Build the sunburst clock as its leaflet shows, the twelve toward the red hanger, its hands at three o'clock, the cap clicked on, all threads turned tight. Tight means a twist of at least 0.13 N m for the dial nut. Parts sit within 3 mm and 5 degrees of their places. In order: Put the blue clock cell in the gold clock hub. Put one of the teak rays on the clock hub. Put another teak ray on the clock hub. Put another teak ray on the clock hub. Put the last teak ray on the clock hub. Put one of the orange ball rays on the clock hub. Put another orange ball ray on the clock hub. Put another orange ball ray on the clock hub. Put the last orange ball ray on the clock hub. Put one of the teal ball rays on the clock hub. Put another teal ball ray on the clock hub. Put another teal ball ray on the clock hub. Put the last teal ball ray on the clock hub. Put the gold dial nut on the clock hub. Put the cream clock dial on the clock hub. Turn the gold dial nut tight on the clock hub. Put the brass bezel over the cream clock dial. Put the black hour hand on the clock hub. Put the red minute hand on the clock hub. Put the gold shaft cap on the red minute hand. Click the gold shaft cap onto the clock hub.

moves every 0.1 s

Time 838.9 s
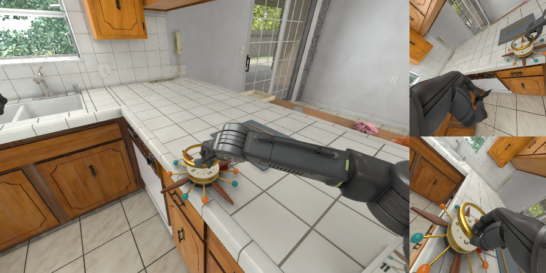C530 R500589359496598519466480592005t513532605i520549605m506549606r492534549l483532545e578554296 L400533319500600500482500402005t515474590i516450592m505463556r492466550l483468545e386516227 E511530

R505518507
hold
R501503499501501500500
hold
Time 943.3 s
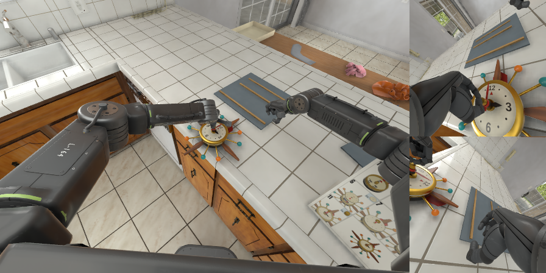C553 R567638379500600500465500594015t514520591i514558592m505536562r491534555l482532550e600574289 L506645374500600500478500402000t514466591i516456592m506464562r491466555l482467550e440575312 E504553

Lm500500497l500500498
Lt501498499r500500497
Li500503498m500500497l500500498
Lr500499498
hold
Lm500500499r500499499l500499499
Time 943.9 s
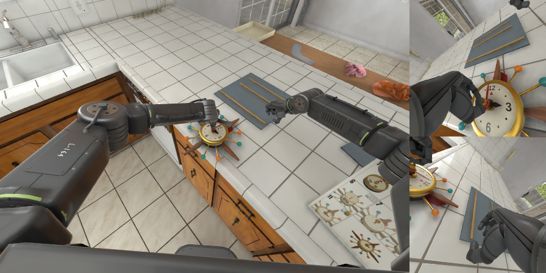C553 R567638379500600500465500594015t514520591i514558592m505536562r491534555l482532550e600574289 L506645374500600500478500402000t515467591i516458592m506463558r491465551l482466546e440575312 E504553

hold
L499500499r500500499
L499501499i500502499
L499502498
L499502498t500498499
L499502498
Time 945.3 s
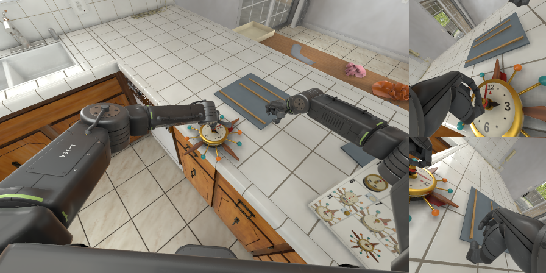C553 R567638379500600500465500594015t514520591i514558592m505536562r491534555l482532550e600574289 L506647374500600500478500403000t514466589i518459590m506463554r492465549l481465544e441577313 E504553

Lm500499498
L499499499
hold
Lr500499499
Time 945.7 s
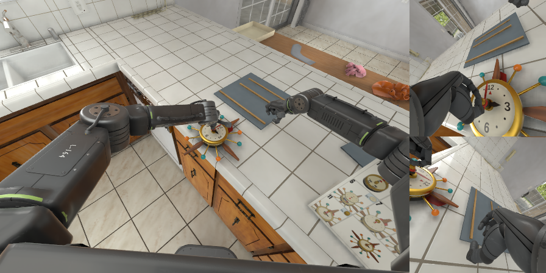C553 R567638379500600500465500594015t514520591i514558592m505536562r491534555l482532550e600574289 L506647374500600500478500403000t514466590i517459591m506462553r492464547l481465543e441576312 E504553

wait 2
L498498499
L498496499
hold
L498496498
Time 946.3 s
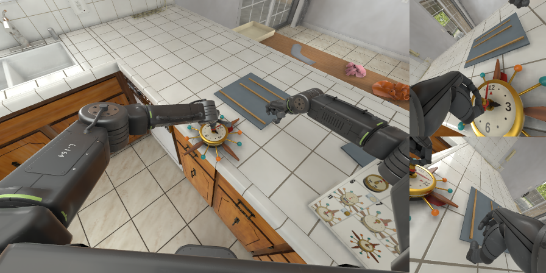C553 R567638379500600500465500594015t514520591i514558592m505536562r491534555l482532550e600574289 L506646374500600500478500403000t514466590i517459591m506462553r492463547l481465543e440576312 E504553

hold
hold
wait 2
Lt502495497i501504497m500500501r500501501l500500501
Lt501502500i499496499m500501504r500500503l500500502
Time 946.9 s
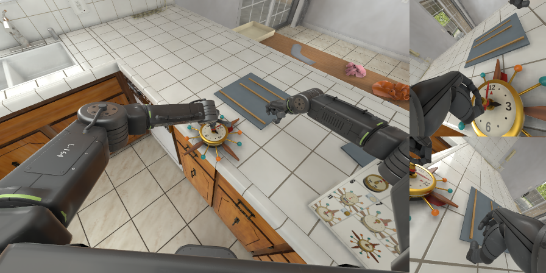C553 R568638379500600500465500594015t514520591i514558592m505536562r491534555l482532550e600574289 L506646374500600500478500402000t514466590i517459591m506462553r492464547l481465543e440576312 E504553

Lt501510502i498487501m500501507r500502506l501502506
Lt500513501i496484501r500502507l501501504
Lm500500505
Lt500505499i499495500m500500504r500501503l500500501
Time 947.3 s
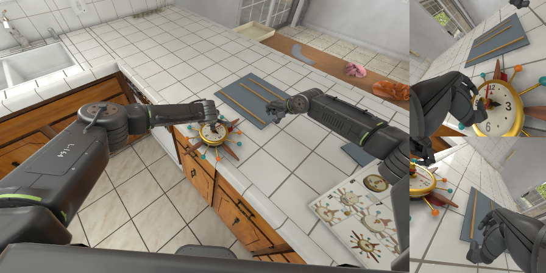C553 R567638379500600500465500594015t514520591i514558592m505536562r491534555l482532550e600574289 L506646374500600500478500402011t514477591i515444592m506463560r492466554l482467547e440576312 E504553

Ll500500501
Lr500500501
Ll500500501
Ll500500501
Ll500500501
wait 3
L499502499
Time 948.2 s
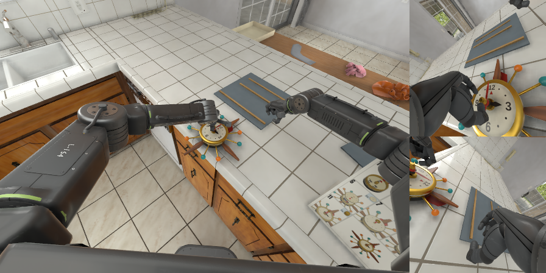C553 R567638379500600500465500594015t514520591i514558592m505536562r491534555l482532550e600574289 L506646374500600500478500402012t515478590i515443592m506463562r492466555l482467549e440576312 E504553

L499505499
L499508499
L499509499
L499507499
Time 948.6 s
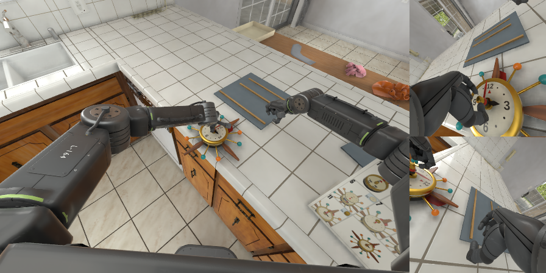C553 R567638379500600500465500594015t514520591i514558592m505536562r491534555l482532550e600574289 L506648374500600500478500403012t515478590i515443592m506463562r492466555l482467549e441577312 E504553

hold
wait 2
Ll501501501
Lt500495500i500505500
hold
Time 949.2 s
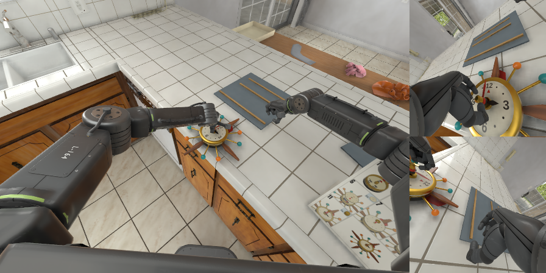C553 R567638379500600500465500594015t514520591i514558592m505536562r491534555l482532550e600574289 L506649374500600500478500402011t515478590i515444592m506463562r492466556l482467550e441578312 E504553

Li500505500
Lt500499500i501505500
Lt500503500i501505500
Li501505500
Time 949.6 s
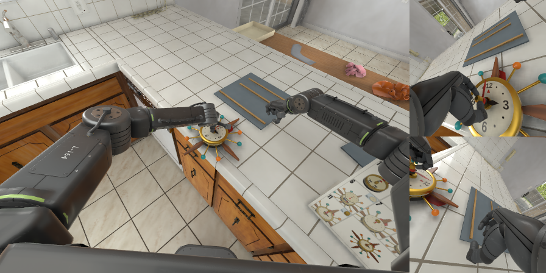C553 R567638379500600500465500594015t514520591i514558592m505536562r491534555l482532550e600574289 L506649374500600500478500402006t515475591i515450592m506463562r492466556l482468550e441578312 E504553

Lt500500499i500501499
Lt500496499i500503498m500500499r500500499l500499499
Lt501492497i501505496m500500497r500500497l500500498
Li501506496
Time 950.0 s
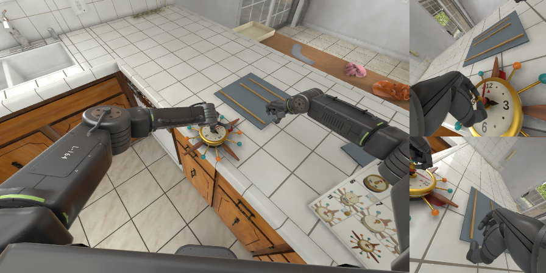C553 R567638378500600500465500594015t514520591i514558592m505536562r491534555l482532550e600574288 L506649374500600500478500402004t515474590i515452591m506463561r492466554l482467549e441578312 E504553

Lt501493497i502507496m500500497l501500498
Li501507497m500500497r500500498l501500498
Lr500500498
Lm500500497r500500498l500500498
Lr500500498l500500498
hold
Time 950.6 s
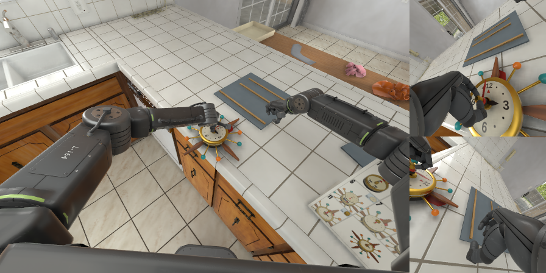C553 R567638379500600500465500594015t514520591i514558592m505536562r491534555l482532550e600574289 L506649374500600500478500403003t515474590i515452591m506463556r492466550l483467546e441578312 E504553

Lm500500498r500500498l500500498
hold
L499498498
Lm500499498r500499499l500499499
L499497498
L499496498
hold
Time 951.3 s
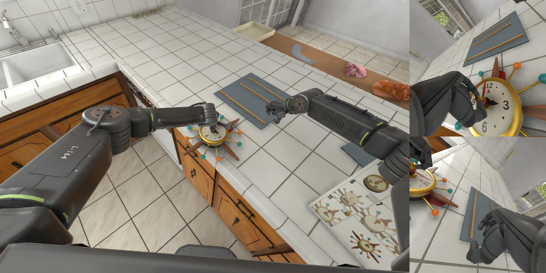C554 R567638378500600500465500594015t514520591i514558592m505536562r491534555l482532550e600574288 L506649374500600500478500403004t515473590i515452592m506462553r492466548l482466543e441578311 E504553

L499495498r499499499l500499499
hold
L499499498t500492497i502509495
hold
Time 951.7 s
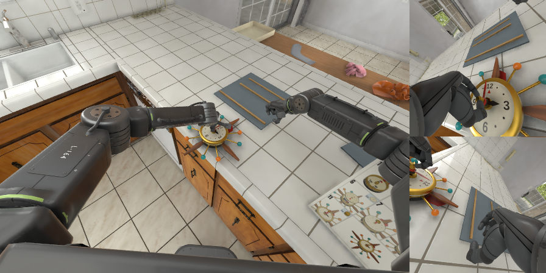C554 R567638378500600500465500594015t514520591i514558592m505536562r491534555l482532550e600574288 L506648374500600500478500402004t515473590i515452592m506462553r491465547l482465543e441577311 E504553

hold
hold
hold
hold
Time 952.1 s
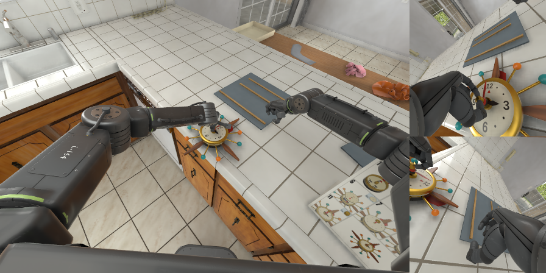C553 R567638379500600500465500594015t514520591i514558592m505536562r491534555l482532550e600574289 L506649374500600500478500402003t515473590i516452592m506462553r491465547l482465543e441578312 E504553

Lt500496499i500506497r500499500
L499500499t500499500i500501500r500499500
Lt500501500i500499500r500501500
Lt500502500i500498500r500501500
Lt500502500i500498500
Lt500503500i500497499
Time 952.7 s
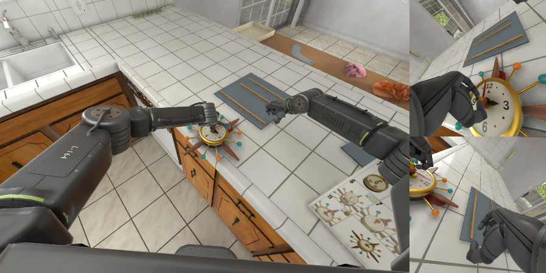C553 R568638379500600500465500594015t514520591i514558592m505536562r491534555l482532550e600574289 L506649374500600500478500402007t514475590i515449592m506462553r492465547l482465543e441578312 E504553

Lt500508501i500491499m500501503r500500502l500500501
Lt500506501i499492499m500500505r500501503l500501504
Lt500502500m500500506l500501503
Lt500499500m500500505r500501505l501501505
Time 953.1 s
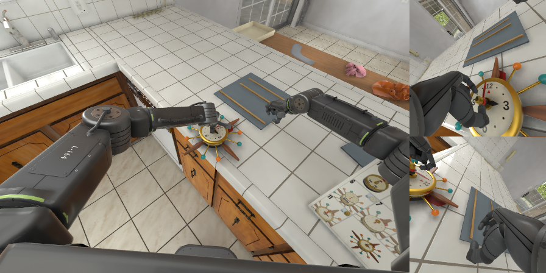C553 R567638379500600500465500594015t514520591i514558592m505536562r491534555l482532550e600574289 L506649374500600500478500402017t514481591i515442591m506463556r492466550l482466545e441578312 E504553

Li499500500m499501504
Lm499501503l501501503
L499498499m500500502r500500502l500501502
L499495498l500500501
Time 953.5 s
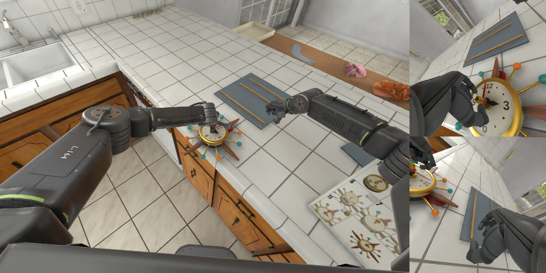C553 R568638379500600500465500594015t514520591i514558592m505536562r491534555l482532550e600574289 L506649374500600500478500403015t514480591i514441591m505463561r492467554l482467549e441578312 E504553

L499489498m500500501l500500501
L498482498r500500501
L499476499
L498474499
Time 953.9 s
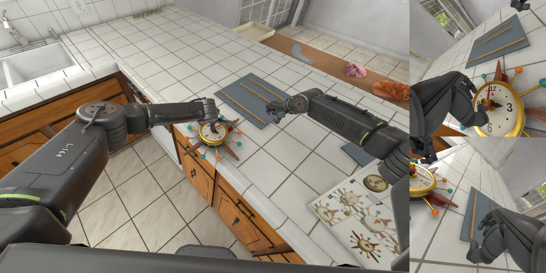C553 R567638379500600500465500594015t514520591i514558592m505536562r491534555l482532550e600574289 L506643374500600500478500402015t514480591i514441591m505464562r492467555l482467550e439575312 E504553

L499477499
L499484499
hold
hold
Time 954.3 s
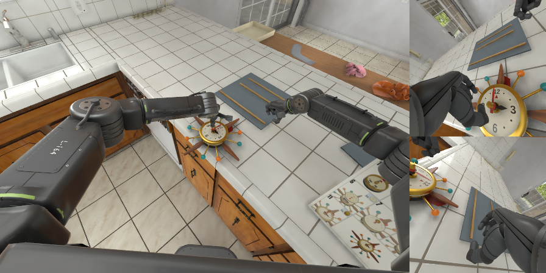C553 R568638379500600500465500594015t514520591i514558592m505536562r491534555l482532550e600574289 L506638374500600500478500402015t514480591i514441591m505464562r492467555l482467550e438573313 E504553

hold
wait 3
L484500499t499505500i499496500
L467500501t499507500i499493500e475496498
L445500502e458493495
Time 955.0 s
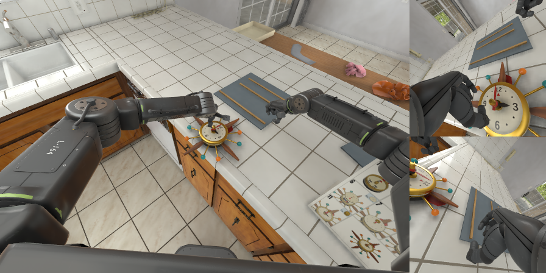C553 R567638379500600500465500594015t514520591i514558592m505536562r491534555l482532550e600574289 L504638374500600500478500402018t514482591i514439592m505464562r492467555l482467550e434572313 E504553

L429499503
L420499503
L417499503
L417499504e448489480
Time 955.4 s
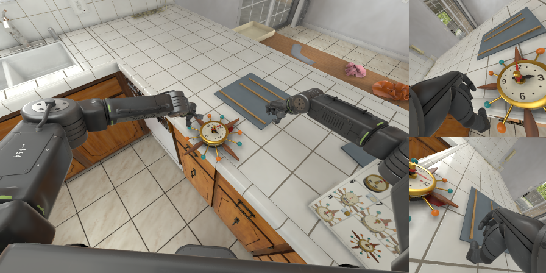C553 R568638379500600500465500594015t514520591i514558592m505536562r491534555l482532550e600574289 L482638375500600501478501403025t513487591i513434591m505464562r492467555l482467550e416570308 E504553

L420499504
L431499503
L446500501
L466499500
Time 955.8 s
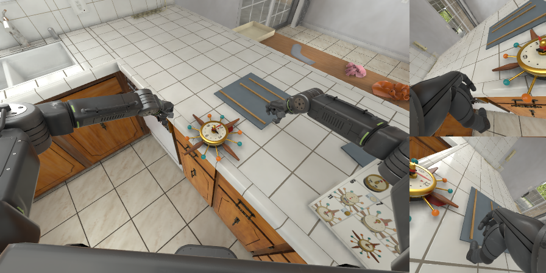C553 R568638379500600500465500594015t514520591i514558592m505536562r491534555l482532550e600574289 L456638377500600500478500403025t513487591i513434591m505464562r492467555l482467550e402567301 E504553

hold
hold
hold
hold
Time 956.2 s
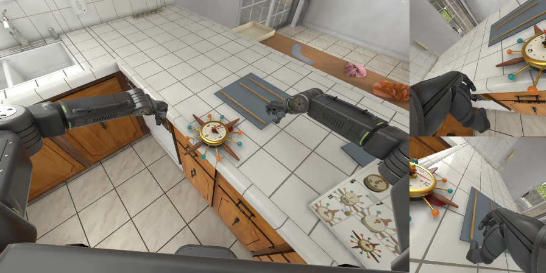C553 R568638379500600500465500594015t514520591i514558592m505536562r491534555l482532550e600574289 L451638377500600500478500403025t513487591i513434591m505464562r492467555l482467550e400566300 E504553

hold
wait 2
L501500498
hold
hold
